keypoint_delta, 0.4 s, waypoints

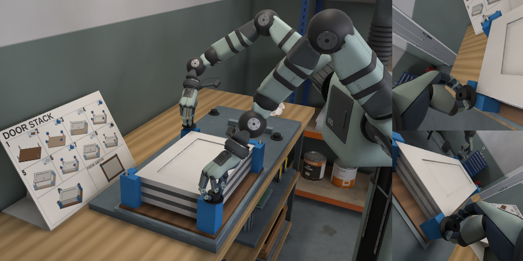R -5 556 1335, 0 100 1, -30 0 -95, 26, tips 12 20 104, 20 58 105, 5 59 105, -8 36 47. L 62 556 866, 1 100 0, 86 -1 52, 25, tips 13 -20 104, 19 -58 105, 6 -58 105, -8 -36 47. Base. Camera 716, 1 41 91, 100 -3 0

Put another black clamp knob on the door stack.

R502497499512501468485501532t502513497i499495499m500493497r500500500 L502501499491501472509500528t500485497i499509499m500506499r500501501 B500500500
